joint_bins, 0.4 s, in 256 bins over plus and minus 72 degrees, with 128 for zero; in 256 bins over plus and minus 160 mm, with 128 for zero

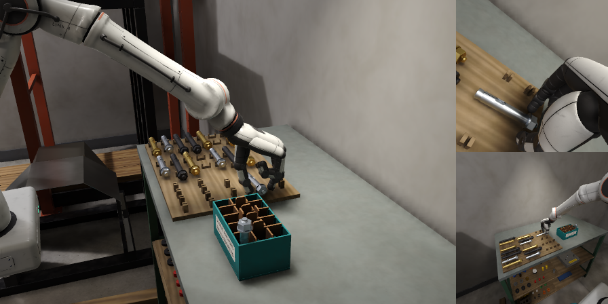R joints 14 26 100 13 20 -29, 731 -121 38, 2 0 -100, 100 -9 2, 21, tips 21 36 177, 22 97 178, 9 62 104, -14 57 93, -30 54 82. Torso joints 497. Base. Camera 284 -982 553, 35 85 -40, 92 -39 -3

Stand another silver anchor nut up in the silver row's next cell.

129 128 128 130 128 125 40 128 128 128 128 128 128 128 128 128 128 128 128 128 128 129 128 128 128 128
